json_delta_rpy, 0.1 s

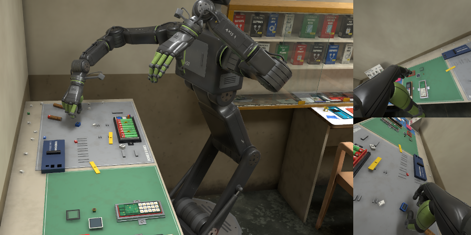R 533 -246 43, 0 0 -100, 68 73 0, 19, tips 17 23 106, 17 70 108, 6 43 74, -10 40 66, -21 39 59. L 446 310 412, 0 0 -100, -100 0 0, 96, tips 15 12 123, 21 -106 124, 4 -106 125, -13 -107 122, -28 -104 102. Base. Camera 1136 1319 840, -54 -73 -43, -82 56 7

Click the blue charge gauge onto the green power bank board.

{"right": {"position": {"x": -0.9, "y": 0.7, "z": -3.5}, "rotation": {"roll": 0.0, "pitch": 0.0, "yaw": -0.5}, "grip": 0.20}}
